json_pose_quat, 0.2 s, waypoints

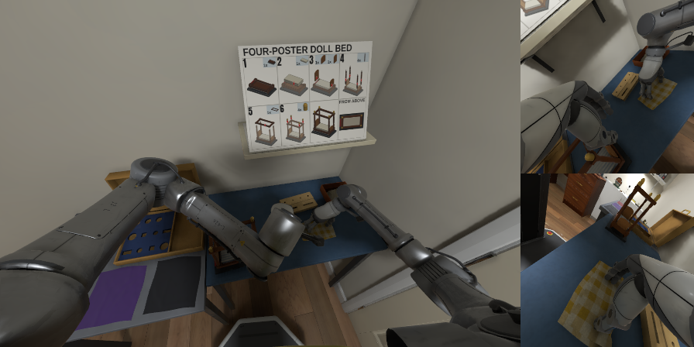R 524 -310 16, 0 0 -100, -10 100 0, 78, tips 11 5 134, 26 99 135, 7 99 134, -11 43 71. L 415 -104 232, 0 0 -100, -98 20 0, 32, tips 15 -27 134, 25 -75 135, 7 -75 135, -11 -43 72. Base. Head -4 45. Camera 136 -8 784, 70 -5 -71, -7 -100 0
{"right": {"position": [0.524, -0.310, 0.016], "rotation": [0.002, -0.048, 0.999, -0.002], "gripper": 0.078, "thumb": [0.011, 0.005, 0.134], "index": [0.026, 0.099, 0.135], "middle": [0.007, 0.099, 0.134], "ring": [-0.011, 0.043, 0.071]}, "left": {"position": [0.415, -0.104, 0.232], "rotation": [0.000, 0.634, -0.773, 0.001], "gripper": 0.032, "thumb": [0.015, -0.027, 0.134], "index": [0.025, -0.075, 0.135], "middle": [0.007, -0.075, 0.135], "ring": [-0.011, -0.043, 0.072]}, "base": [0.000, 0.000, 0.000], "head": [-0.069, 0.785]}

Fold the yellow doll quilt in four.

{"right": {"position": [0.523, -0.310, 0.013], "rotation": [0.001, -0.048, 0.999, -0.005], "index": [0.026, 0.097, 0.136], "middle": [0.007, 0.101, 0.135], "ring": [-0.011, 0.044, 0.071]}, "left": {"index": [0.025, -0.074, 0.135], "ring": [-0.011, -0.043, 0.071]}}
